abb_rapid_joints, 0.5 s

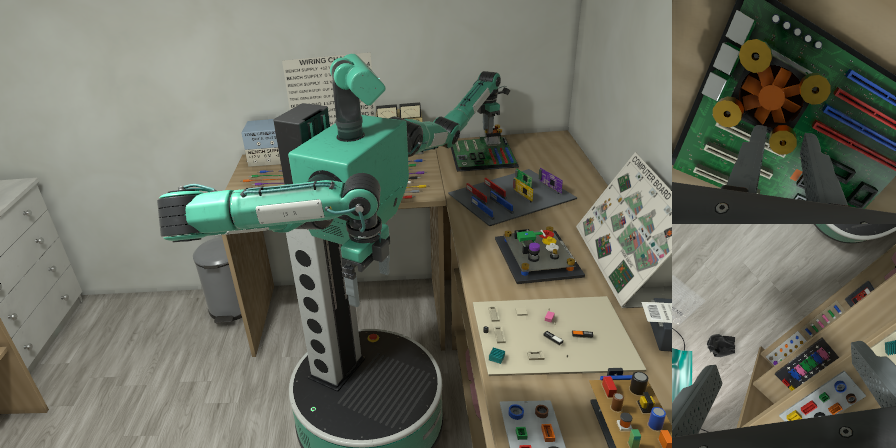R joints 14 115 5 119 121 -94 28, 382 -453 359, 0 0 -100, 0 100 0, 110. L joints -12 67 87 41 16 -107 146, 76 984 105, 0 0 -100, 76 -65 0, 30. Torso joints 601. Base. Camera 932 -1242 1085, -53 68 -51, 82 56 -11
T_ROB_R: MoveAbsJ [14.0,114.8,4.5,119.1,120.6,-94.2,28.2], vmax, fine, tool0;
T_ROB_R: g_MoveTo 110.0;
T_ROB_L: MoveAbsJ [-12.2,66.7,86.8,41.4,16.1,-107.2,145.7], vmax, fine, tool0;
T_ROB_L: g_MoveTo 29.6;
Set_torso [600.6];
Set_base [0.0,0.0,0.0];

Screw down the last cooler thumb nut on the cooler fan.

T_ROB_R: MoveAbsJ [13.9,114.9,4.6,119.1,120.6,-94.2,28.2], vmax, fine, tool0;
T_ROB_L: MoveAbsJ [-18.5,67.2,85.2,40.8,23.8,-106.1,100.2], vmax, fine, tool0;
T_ROB_L: g_MoveTo 17.0;
Set_base [0.0,-0.1,0.0];
